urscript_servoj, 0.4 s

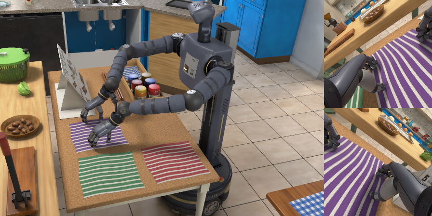R joints 85 10 -98 66 51 -62 79, 700 -4 17, 6 9 -99, 99 -14 5, 56, tips 15 11 125, 21 82 126, 4 82 125, -13 83 122, -28 85 109. L joints 88 32 -102 67 74 -40 40, 726 178 17, 3 -11 -99, -99 13 -5, 55, tips 14 -12 125, 21 -82 125, 4 -83 126, -13 -83 122, -27 -85 109. Torso joints 586. Base. Camera 1146 1466 1035, -43 -74 -52, -88 48 5
servoj([1.4857, 0.1816, -1.7026, 1.1601, 0.8861, -1.0836, 1.3873]) # right
rq_move(105) # right
set_thumb([0.015, 0.011, 0.125]) # right
set_index([0.021, 0.082, 0.126]) # right
set_middle([0.004, 0.082, 0.125]) # right
set_ring([-0.013, 0.083, 0.122]) # right
set_little([-0.028, 0.085, 0.109]) # right
servoj([1.5356, 0.5665, -1.7862, 1.1776, 1.2957, -0.6981, 0.6943]) # left
rq_move(108) # left
set_thumb([0.014, -0.012, 0.125]) # left
set_index([0.021, -0.082, 0.125]) # left
set_middle([0.004, -0.083, 0.126]) # left
set_ring([-0.013, -0.083, 0.122]) # left
set_little([-0.027, -0.085, 0.109]) # left
set_torso([0.586])
set_base([0.000, 0.000, 0.0000])

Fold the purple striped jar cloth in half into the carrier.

servoj([1.4965, 0.1772, -1.7260, 1.1539, 0.9028, -1.0706, 1.3940]) # right
rq_move(106) # right
set_index([0.021, 0.083, 0.126]) # right
servoj([1.5297, 0.5626, -1.7867, 1.1695, 1.2969, -0.6936, 0.6901]) # left
rq_move(105) # left
set_thumb([0.015, -0.011, 0.125]) # left
set_index([0.021, -0.083, 0.125]) # left
set_torso([0.585])
